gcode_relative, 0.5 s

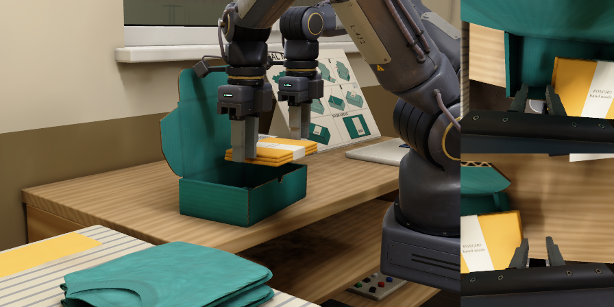R 411 15 113, 0 -2 -100, 9 -100 2, 30. L 389 239 111, 0 1 -100, 9 -100 -1, 31. Base. Camera -221 1086 326, 59 -78 -20, -80 -60 1

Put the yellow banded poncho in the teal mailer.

T1 G91 G1 X4.9 Y56.3 Z-7.1 A0.0 B0.0 C0.0 S31.6
T2 G91 G1 X4.5 Y57.1 Z-6.1 A0.2 B0.2 C0.2 S32.4
